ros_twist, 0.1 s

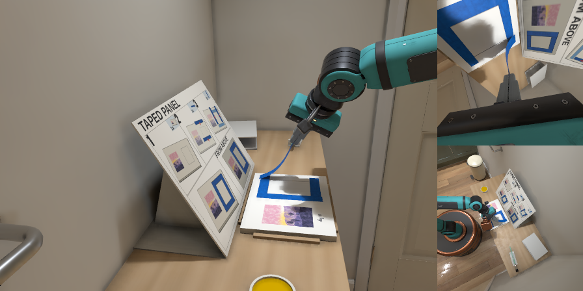R 578 109 130, 61 -15 -78, 70 56 44, 0. Camera 94 714 409, 75 -56 -36, -61 -79 -6

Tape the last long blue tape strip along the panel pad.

twist: {linear: {x: -0.022, y: -0.016, z: -0.055}, angular: {x: 0.00, y: 0.00, z: 0.00}}
gripper: {position: 0.000}
